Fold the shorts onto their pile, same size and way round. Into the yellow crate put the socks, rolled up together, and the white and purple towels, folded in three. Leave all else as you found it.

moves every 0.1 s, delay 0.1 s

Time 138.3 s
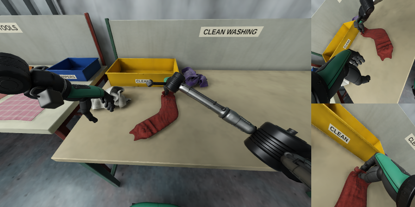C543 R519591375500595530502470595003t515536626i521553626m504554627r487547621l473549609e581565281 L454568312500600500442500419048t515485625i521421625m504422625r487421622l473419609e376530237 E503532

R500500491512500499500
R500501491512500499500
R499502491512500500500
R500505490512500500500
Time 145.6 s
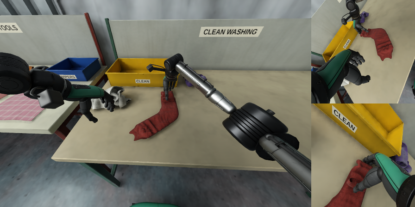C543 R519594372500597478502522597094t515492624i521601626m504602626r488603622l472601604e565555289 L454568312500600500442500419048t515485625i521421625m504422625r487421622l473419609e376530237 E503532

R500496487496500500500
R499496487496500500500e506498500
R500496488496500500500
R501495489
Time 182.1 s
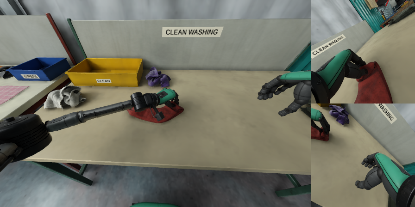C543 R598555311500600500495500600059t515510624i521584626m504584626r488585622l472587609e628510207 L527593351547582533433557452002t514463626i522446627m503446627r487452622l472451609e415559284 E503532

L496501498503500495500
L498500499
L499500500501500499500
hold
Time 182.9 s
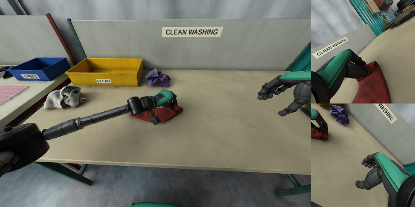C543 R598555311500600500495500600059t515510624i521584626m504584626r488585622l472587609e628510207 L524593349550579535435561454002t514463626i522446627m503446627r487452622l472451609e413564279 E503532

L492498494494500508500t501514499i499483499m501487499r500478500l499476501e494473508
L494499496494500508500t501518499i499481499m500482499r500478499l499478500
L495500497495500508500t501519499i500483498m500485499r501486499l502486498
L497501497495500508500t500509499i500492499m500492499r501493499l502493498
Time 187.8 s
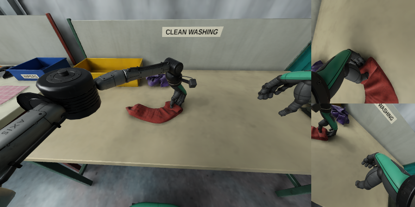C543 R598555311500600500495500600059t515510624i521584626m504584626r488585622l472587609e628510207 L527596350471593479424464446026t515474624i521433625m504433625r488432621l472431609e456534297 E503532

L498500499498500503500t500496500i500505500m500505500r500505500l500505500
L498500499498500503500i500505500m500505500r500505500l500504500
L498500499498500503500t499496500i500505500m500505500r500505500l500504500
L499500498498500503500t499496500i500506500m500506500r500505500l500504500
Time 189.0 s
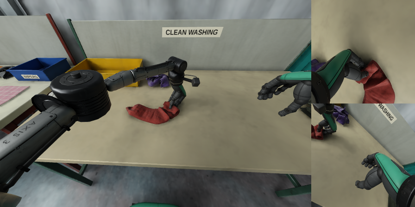C543 R598556311500600500495500600059t515510624i521584626m504584626r488585622l472587609e628510207 L525596349461588472428452449007t514470626i521449626m504449627r488451622l472449609e463535296 E503532

Lt502480494
Lm501505498
hold
hold
hold
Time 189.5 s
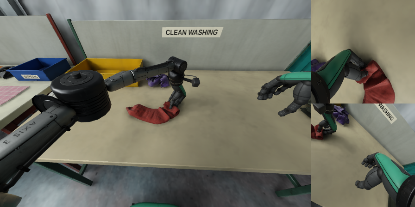C543 R598556311500600500495500600059t515510624i521584626m504584626r488585622l472587609e628510207 L525596349461588472428452449005t515468626i522448626m504448626r487453622l473451609e463535296 E503532

L501498500501500498500
L502496501502500497500
L503493502503500495500
L503492502504500494500
L504491503505500492500
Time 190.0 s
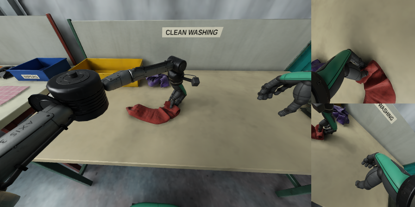C543 R598556311500600500495500600059t515510624i521584626m504584626r488585622l472587609e628510207 L526594349464590475427456448005t515468626i522448626m504448626r487453622l473451609e460535296 E503532

L504491503506500491500
L503493502507500490500
L503495501507500490500
L503496501507500490500
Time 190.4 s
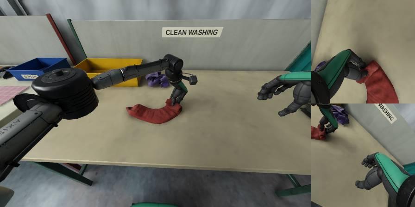C543 R598556311500600500495500600059t515510624i521584626m504584626r488585622l472587609e628510207 L528591351475595483422470445005t515468626i522448626m504448627r487453622l473451609e452534297 E503532

L503496502507500489500
L502496502507500489500
L502497501506500489500
L502497501507500490500
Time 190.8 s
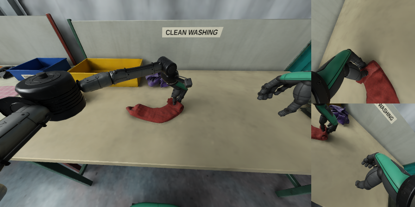C543 R598556311500600500495500600059t515510624i521584626m504584626r488585622l472587609e628510207 L529590352490599493419487443005t515468625i522448626m504448627r487453622l473451609e443536297 E503532

L501498500507500490500
L500499500507500489500e480504497
L499500500507500489500
L498500499507500489500
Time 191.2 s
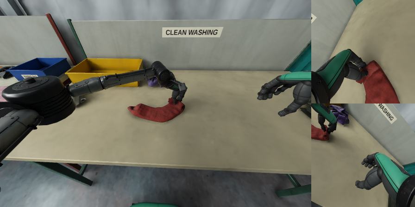C543 R598556311500600500495500600059t515510624i521584626m504584626r488585622l472587609e628510207 L530589353504600503419505442005t515467625i522448626m504447627r487453622l473451609e435538296 E503532

L498500498507500490500
L498500498507500489500
L498500498507500489500
L498502498507500489500
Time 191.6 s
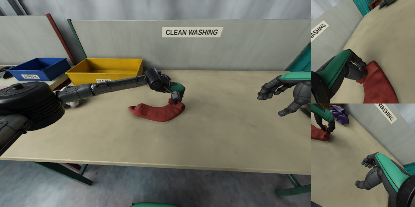C543 R598556311500600500495500600059t515510624i521584626m504584626r488585622l472587609e628510207 L530589353518597513421523444005t515467625i522448626m504447627r487453622l473451609e428542294 E503532

L498501498507500490500
L497501498507500490500
L497501498507500489500
L496502497507500489500
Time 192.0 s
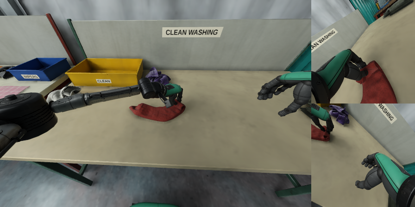C543 R598556311500600500495500600059t515510624i521584626m504584626r488585622l472587609e628510207 L530589352532592523425539447005t515467625i522448626m504447627r487453622l473451609e421548290 E503532

L495503496507500489500
L492504495507500489500
L490505494507500489500
L490505493506499491500
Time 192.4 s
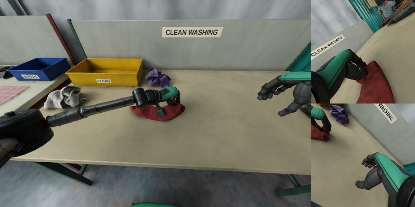C543 R598556311500600500495500600059t515510624i521584626m504584626r488585622l472587609e628510207 L528590351545583532432555452005t515467625i522448626m504447627r487453622l473451609e416558285 E503532

L490505493504499494500
L492504494502500497500
L493503496
L495503496
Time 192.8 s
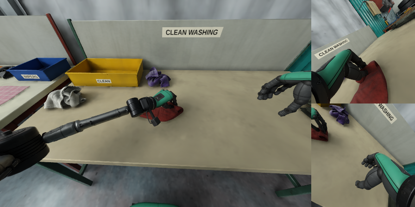C543 R598556311500600500495500600059t515510624i521584626m504584626r488585622l472587609e628510207 L525592349552577537438564455005t515467625i522448626m504447627r487453622l473451609e412566278 E503532

L496502497
hold
hold
hold
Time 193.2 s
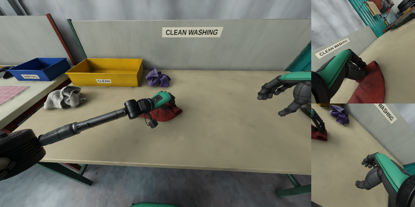C543 R598556311500600500495500600059t515510624i521584626m504584626r488585622l472587609e628510207 L523593348552577537438564455005t515467625i522448626m504447627r487453622l473451609e410567276 E503532

L496498497498500503500
L492495494496500506500t501488497i499505499m500501498r499495500l498495501
L491494494495500507500t501501499i500489502m500489500r499484501l497485502
L492497494495500508500t500512499i499482500m500483499r499473501l499478501e493474508
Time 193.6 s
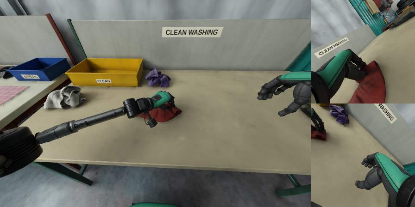C543 R598556311500600500495500600059t515510624i521584626m504584626r488585622l472587609e628510207 L521592346549580535435561454005t515467625i522447626m504447627r487452622l472450609e409563277 E503532

L494498495495500508500t500515499i499479499m500479499r500481500l501478499
L495499496495500508500t500514500i499483498m500486499r502491498l502486499
L496500496494500508500t500507500i500491498m500494499r501495498l501492499
L496500497494500508500t500502500
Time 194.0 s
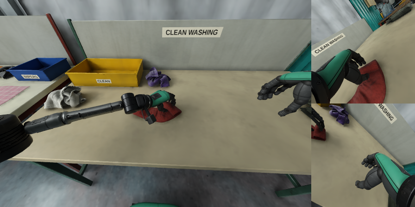C543 R598556311500600500495500600059t515510624i521584626m504584626r488585622l472587609e628510207 L518592344541587529430550450039t515480624i521427626m504425626r487428622l472426610e407554280 E503532

L496500498494500508500r500496500
L496501498495501508500
L497500498495501508500
L499500498495500508500
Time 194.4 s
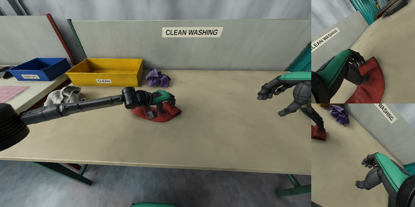C543 R598556311500600500495500600059t515510624i521584626m504584626r488585622l472587609e628510207 L516592343531593522425538446043t515482624i521424625m504425625r488424621l472423609e408548283 E503532

L500499499494500508500
L499500499494500508500
L499498500495500508500e509486508
L500498500495500508500
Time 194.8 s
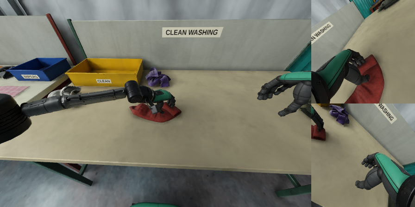C543 R598556311500600500495500600059t515510624i521584626m504584626r488585622l472587609e628510207 L515592342520597514421525444043t515482624i521424625m504425625r488424621l472423609e410543286 E503532

L500498501495500508500
L501498500495500507500
L500498500497500505500
hold
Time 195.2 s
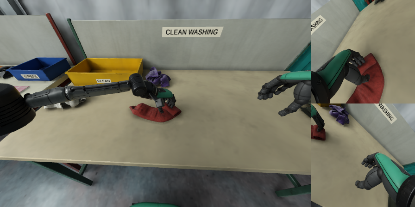C543 R598555311500600500495500600059t515510624i521584626m504584626r488585622l472587609e628510207 L515592342510599507419512442043t515482624i521424625m504425625r488424621l472423609e415538289 E503532

hold
hold
L501498500499500501500t500499500r500502500l501501500
L501496500498501503500t500495500i500502500m500501500r500505500l501505500
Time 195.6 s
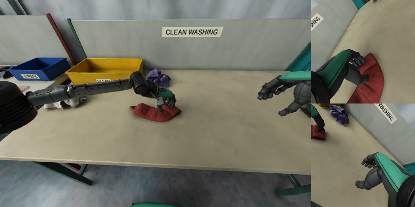C543 R598555311500600500495500600059t515510624i521584626m504584626r488585622l472587609e628510207 L515591342508599506419510442043t515482624i521424625m504425625r488424621l472423609e415538289 E503532

L502493501497501505500t500499500i500501500r500501500l500501500
L503492501496502506500r500499500l500499500
L505492502495502507500
L506492502495503508500
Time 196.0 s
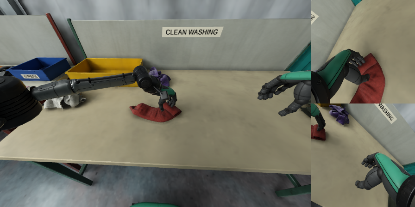C543 R598555311500600500495500600059t515510624i521584626m504584626r488585622l472587609e628510207 L516589342501600501417501444040t515480624i521425625m504426625r488426621l472424609e419536291 E503532

L506495503496502507500
L506497503496502506500
L507500504497501505500
L509500505
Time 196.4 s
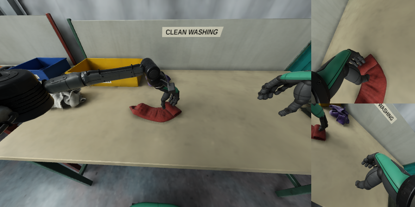C543 R598555311500600500495500600059t515510624i521584626m504584626r488585622l472587609e628510207 L518587343492599494416490447040t515481624i521425625m504426625r488425621l473423609e426533294 E503532

L510502506499500502500
L510502506499500502500
L510503506499500502500
L509504506499500502500
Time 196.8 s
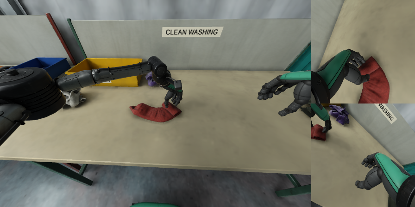C543 R598555311500600500495500600059t515510624i521584626m504584626r488585622l472587609e628510207 L522588346488599492416486447040t515481624i521425625m504426625r488425621l473423609e433533296 E503532

L508506506497500505500
L507508505496500507500
L506510503496500507500
L504511502496500507500
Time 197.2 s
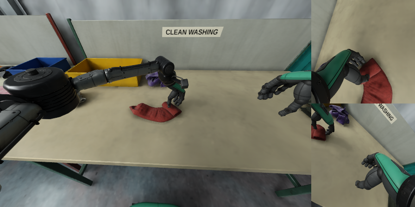C543 R598555311500600500495500600059t515510624i521584626m504584626r488585622l472587609e628510207 L525591348481597488418478448040t515481624i521425625m504426625r488425621l473423609e441534297 E503532

L501510501
L500508500499500503500e507499500
L499506499
L499504499
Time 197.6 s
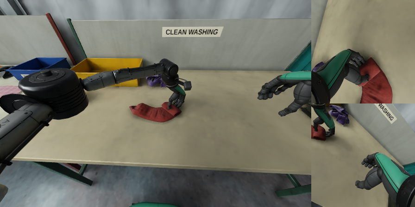C543 R598555311500600500495500600059t515510624i521584626m504584626r488585622l472587609e628510207 L525595348475596484419471449040t515481624i521425625m504426625r488425621l473423609e447534297 E503532

hold
L500501500
hold
hold
L499500499499500502500t500497500i500502500m500503500r500503500l500502500
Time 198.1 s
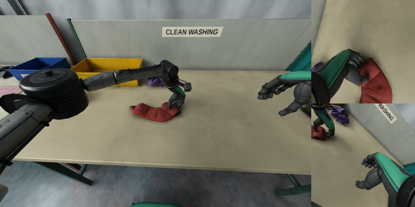C543 R598555311500600500495500600059t515510624i521584626m504584626r488585622l472587609e628510207 L525596348475596485419471449040t515481624i521425625m504426625r488425621l473423609e447534297 E503532

L498500499498500504500t500495500i500504500m500505500r500505500l500504500
L498500499497500505500l500504500
L498500499497500504500t500496500i500504500m500505500r500505500l500504500
L498500499497500504500t500496500i500504500m500505500r500505500l500505500
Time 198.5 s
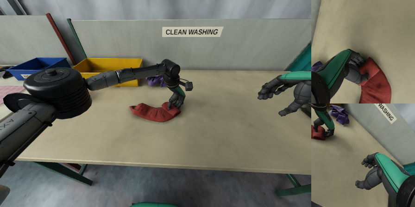C543 R598555311500600500495500600059t515510624i521584626m504584626r488585622l472587609e628510207 L524596347471594481421465450032t515477624i521429625m504430625r488430621l473427609e450534297 E503532

L497499499497500504500t500496500i500504500m500505500r500505500l500505500
L498499499497500505500t500496500i500504500m500505500r500505500l500505500
L498500498497500505500t500495500i500504500m500505500r500505500l500505500
L498500499498500505500t500495500i500504500m500505500r500505500l500505500
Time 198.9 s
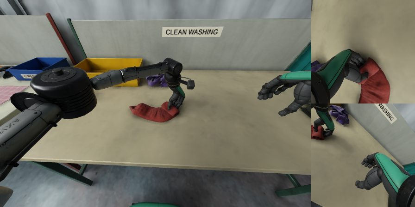C543 R598555311500600500495500600059t515510624i521584626m504584626r488585622l472587609e628510207 L523595347465591477423458451023t515473625i521434625m504436625r488436622l472433609e453534297 E503532

L498500499498500504500t500495500i500504500m500505500r500505500l500506500
L498500499497500504500t500494500i500505500m500505500r500505500l500506500
L498501499497500504500t500494500i500505500m500505500r500505500l500506500
L498501498497500505500t500493500i500505500m500506500r500505500l500506500
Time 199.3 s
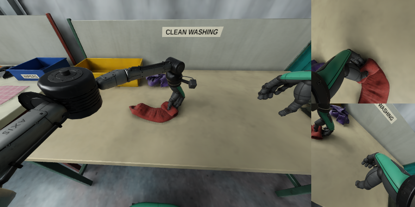C543 R598555311500600500495500600059t515510624i521584626m504584626r488585622l472587609e628510207 L522595346460588474426452453014t515469625i521438626m504442626r488442622l472440609e457534297 E503532

L498500499498500505500t500492499i500506500m500506499r500505500l500506500
Lt500495499i500507500m500507499r500505500l500506500
Li500508500m500507499r500505500l500506500
L499500499i500509499m500508499r500506500
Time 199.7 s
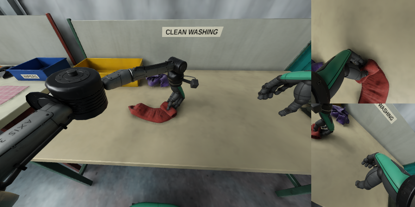C543 R598555311500600500495500600059t515510624i521584626m504584626r488585622l472587609e627510207 L521595346455585472428447454010t514469626i521442627m504445627r487448622l472448610e461534296 E503532

Li500510497m501508498
Lt501489498i500507498m501504498
Lt502482496i499508497m501504497
Lt502478494i499509497m500505497
Lt502478494
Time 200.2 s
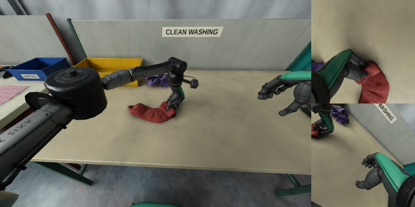C543 R598555311500600500495500600059t515510624i521584626m504584626r488585622l472587609e628510207 L521595345455585472428447454008t514470626i522446626m504448627r487453622l472451610e461534296 E503532

hold
Lm501507497
Li498511496
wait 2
L500499500500500499500
L499497499501501497500
L498496499503501495500
L497494499504502493500
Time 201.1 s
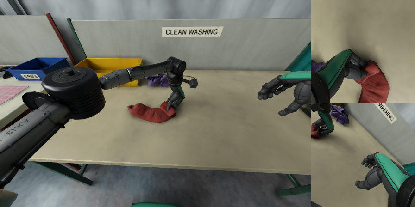C543 R598555311500600500495500600059t515510624i521584626m504584626r488585622l472587609e627510207 L521595345457586473427449454008t514469626i521446627m503448627r487453622l472451610e459534297 E503532

L497493499505502491500
L497492499505503490500
L497493498506503490500e471497500
L497494497506503490500e472498499
